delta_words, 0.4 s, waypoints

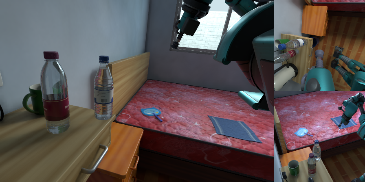R 115 12 458, -23 91 34, 97 19 13, 40. Camera 1074, 3 33 94, 100 -9 0

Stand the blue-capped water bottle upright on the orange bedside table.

R left 54 down 13 away 19 tipnear 14 ccw 1 tipleft 8
